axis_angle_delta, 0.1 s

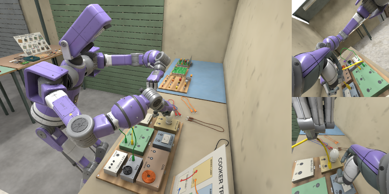R 568 -61 167, -20 26 -94, 76 65 2, 13, tips 17 27 106, 17 67 108, 6 43 74, -10 40 66. L 507 -16 256, 0 -34 -94, 24 91 -33, 0, tips 17 -35 106, 20 -48 107, 7 -45 63, -10 -43 56. Base. Camera 622 -775 694, -16 85 -50, 98 19 1

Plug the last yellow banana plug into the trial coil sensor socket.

right position: -1.7 1.9 0.0; rotation: -0.65 -0.76 0.00 2.1; index: 0.0 0.0 0.0; middle: 0.0 0.0 0.0; ring: 0.0 0.0 0.0
left position: 0.0 0.0 0.0; gripper: 0.0; thumb: 0.1 -0.7 -0.5; index: 0.1 0.9 -0.7; middle: 0.0 0.0 0.0; ring: 0.0 0.0 0.0
